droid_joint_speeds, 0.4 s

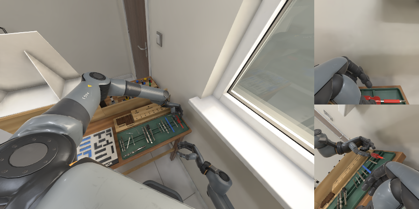R joints -22 29 -31 99 -59 30 155, 363 -18 57, -9 98 -18, 99 6 -16, 30, tips 17 23 123, 26 70 125, 6 70 124, -15 70 121. L joints 71 46 -95 79 139 -23 -11, 583 36 54, -37 -49 -79, -85 52 7, 12, tips 17 -27 123, 25 -65 125, 6 -44 75, -13 -41 66. Torso joints 698. Base. Head 20 48. Camera 125 28 667, 63 23 -74, 34 -94 0

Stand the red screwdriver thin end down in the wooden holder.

[0.00, 0.00, 0.00, 0.00, 0.00, 0.00, 0.00, 0.68, 0.000, 0.000, 0.000, 0.000, 0.000, 0.000, 0.000, 0.000, 0.000, 0.000, 0.000, 0.000, -0.03, -0.02, 0.02, -0.04, -0.01, -0.02, -0.02, 0.88, 0.000, 0.000, 0.000, 0.000, 0.000, 0.000, 0.000, 0.000, 0.000, 0.000, 0.000, 0.000, 0.000, 0.000, 0.000, 0.000, 0.00, 0.00]
